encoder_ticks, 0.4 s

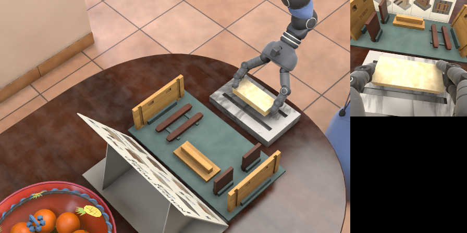R joints 100 26 -127 129 -41 -58 -119, 699 1 86, 70 25 -67, 39 -92 6, 125, tips 0 -76 178, 15 65 180, -15 77 178. Torso joints 662. Camera 1318 983 1469, -21 -58 -79, -92 39 -5
3187,2338,608,3515,1584,1387,695,125,0,-76,178,15,65,180,-15,77,178,662

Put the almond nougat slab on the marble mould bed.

3185,2338,607,3515,1582,1384,697,110,0,-69,179,15,65,180,-15,64,180,662
